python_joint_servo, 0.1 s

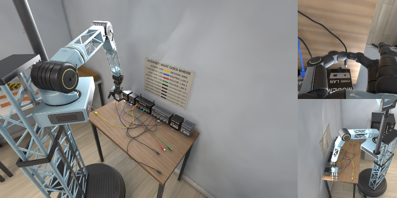R joints -66 69 -1 94 23 20 -85, 303 610 48, -12 3 -99, -63 77 10, 0, tips 0 -13 158, 30 98 175, 0 8 160, -30 103 173. Torso joints 769. Base. Camera 323 -640 881, 22 81 -55, 97 -23 5
arm.servo_j([-1.151, 1.202, -0.014, 1.633, 0.400, 0.351, -1.489])
arm.gripper.move(0.000)
arm.move_thumb(0.000, -0.013, 0.158)
arm.move_index(0.030, 0.098, 0.175)
arm.move_middle(0.000, 0.008, 0.160)
arm.move_ring(-0.030, 0.103, 0.173)
torso.move(0.769)
base.move(0.000, 0.000, 0.000)

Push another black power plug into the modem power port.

arm.servo_j([-1.150, 1.229, -0.043, 1.553, 0.415, 0.414, -1.513])
arm.move_thumb(0.000, -0.009, 0.155)
arm.move_middle(0.000, 0.000, 0.156)
arm.move_ring(-0.030, 0.109, 0.170)
